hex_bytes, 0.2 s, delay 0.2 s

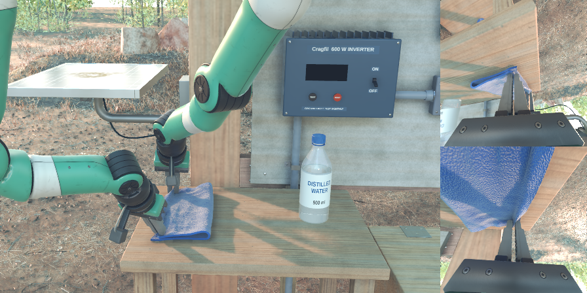R -118 470 1165, -5 82 57, -100 -6 0, 5. L -128 469 935, 15 75 64, -95 -6 30, 2. Base. Camera 491, 0 29 96, 100 -1 0

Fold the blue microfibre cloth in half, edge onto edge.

7F97F3801800800800EE68017F57FB800800800FFC800800800
